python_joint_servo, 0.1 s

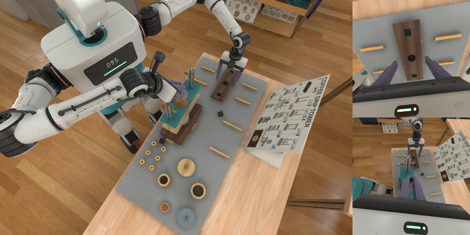R joints 121 16 -98 101 131 -48 -18, 356 150 375, -6 64 -77, 100 9 0, 12. L joints 96 95 -115 100 -84 68 -68, 341 504 73, 6 -16 -99, 94 35 0, 98. Torso joints 388. Base. Camera 668 -91 970, -34 22 -91, 64 77 -5
right.servo_j([2.112, 0.282, -1.707, 1.765, 2.286, -0.832, -0.319])
right.gripper.move(0.012)
left.servo_j([1.680, 1.662, -2.003, 1.739, -1.470, 1.185, -1.182])
left.gripper.move(0.098)
torso.move(0.388)
base.move(0.000, 0.000, 0.000)

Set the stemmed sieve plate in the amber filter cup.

right.servo_j([2.106, 0.280, -1.722, 1.783, 2.264, -0.813, -0.308])
right.gripper.move(0.000)
left.servo_j([1.647, 1.635, -2.031, 1.710, -1.460, 1.124, -1.196])
left.gripper.move(0.101)
